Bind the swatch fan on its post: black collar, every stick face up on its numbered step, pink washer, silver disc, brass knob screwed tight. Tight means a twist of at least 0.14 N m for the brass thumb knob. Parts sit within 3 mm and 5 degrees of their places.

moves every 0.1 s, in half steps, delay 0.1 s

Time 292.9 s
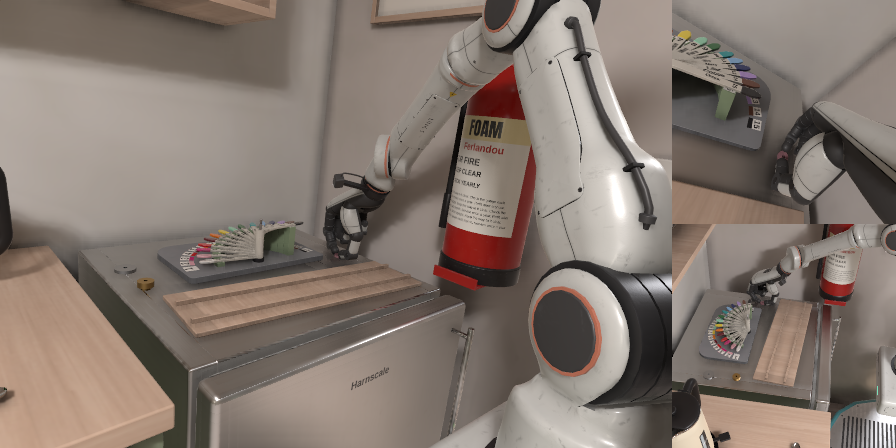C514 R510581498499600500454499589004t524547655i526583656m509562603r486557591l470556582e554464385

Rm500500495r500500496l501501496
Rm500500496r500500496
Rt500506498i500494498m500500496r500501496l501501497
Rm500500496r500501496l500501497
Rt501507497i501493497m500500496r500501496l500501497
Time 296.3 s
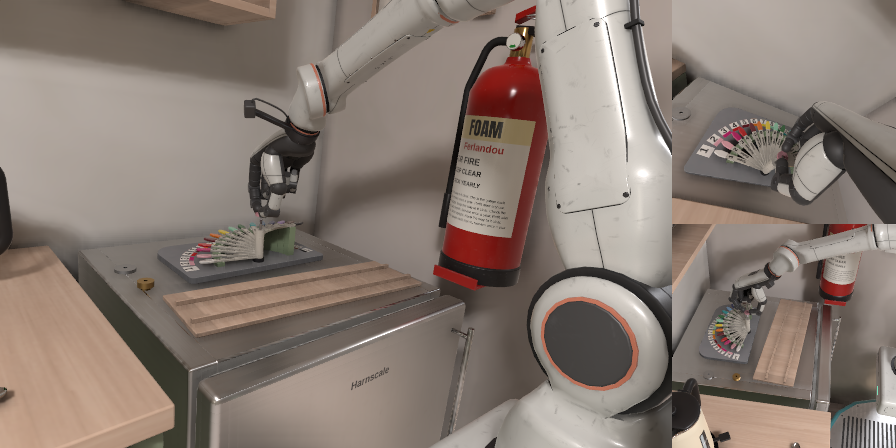C514 R467553466492600496454500589005t525547655i526582657m509564589r485560580l469560572e549455362

R502506496
R502506500
R502504502
R502502500
R502502498
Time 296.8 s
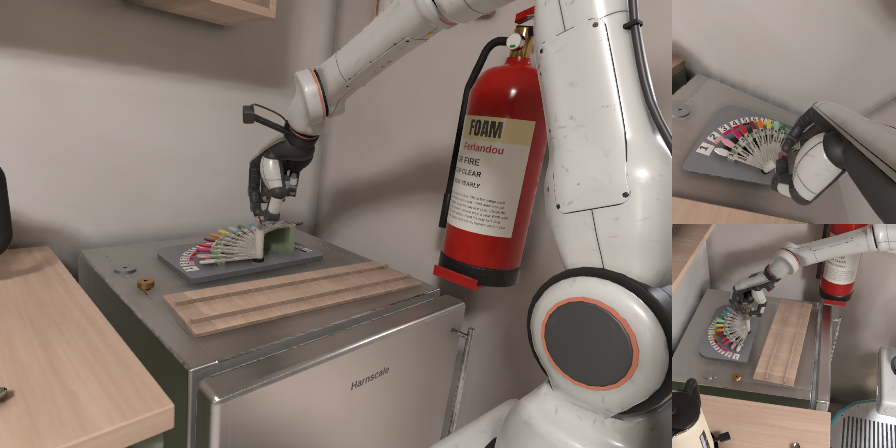C514 R467555466493600497454499589005t525547655i526582657m509564589r485560580l469560572e549455363

R502506496
R500508498
R500508498
R502508498
R502508498
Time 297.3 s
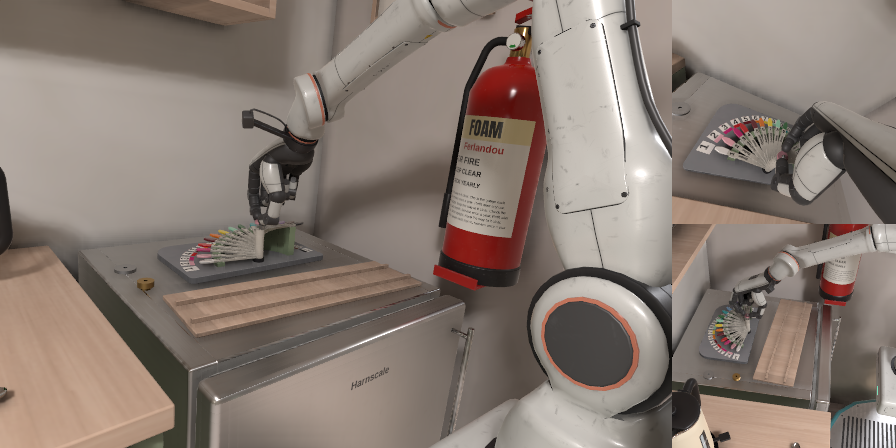C514 R467557466493600497454499589005t525547655i526582657m509564589r485560580l469560572e548456363

R502508498
R502508498
R502506498
hold
hold
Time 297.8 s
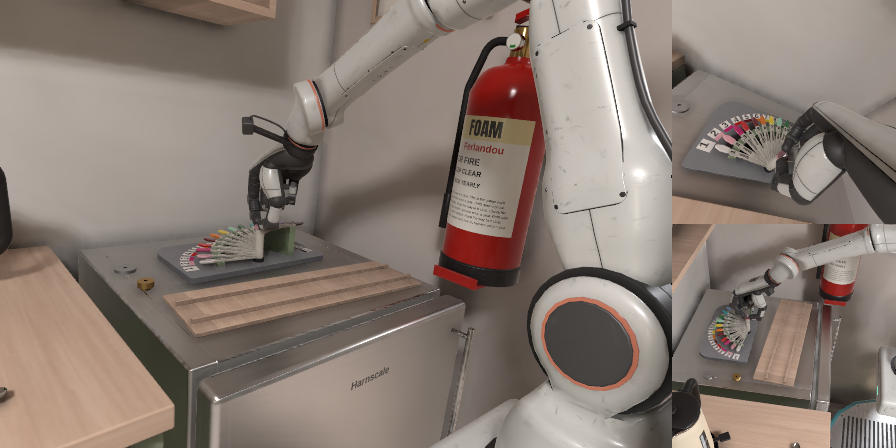C514 R467560466493600497454499589005t525547655i526582657m509564589r485560580l469560572e548456364

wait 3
Rt500503499i500497499
Rt501500500i500499500
Rt500499500i500501500
Rt500498500i500502500
Rt500497500i500503500
Rt500495500i499507500m500498507r500497504l500500503
